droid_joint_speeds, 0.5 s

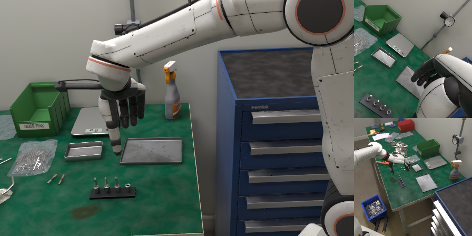R joints -17 11 104 -60 61 66, 654 67 203, 2 -3 -100, 75 -66 3, 100, tips 22 5 177, 30 126 178, 6 127 178, -18 125 173, -39 128 154. Torso joints 415. Camera -73 575 713, 62 -62 -47, -72 -69 -4

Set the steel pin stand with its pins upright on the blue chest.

[-0.06, 0.40, -0.09, -0.15, -0.12, 0.48, 0.39, 0.000, 0.014, 0.000, 0.000, -0.017, 0.000, 0.000, -0.016, 0.000, 0.000, -0.017, 0.000, 0.000, -0.016, 0.002, 0.000]
